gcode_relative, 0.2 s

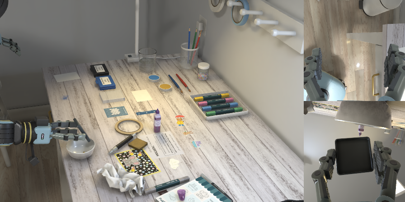R 225 -349 839, 76 -61 -23, 58 79 -20, 67. L 529 241 840, 45 0 -89, 60 -74 30, 104. Camera -691 -1054 1613, 78 38 -50, 46 -89 3

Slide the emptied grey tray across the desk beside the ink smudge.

T1 G91 G1 X7.7 Y4.8 Z0.2 A8.0 B-2.4 C-1.2 S55.9
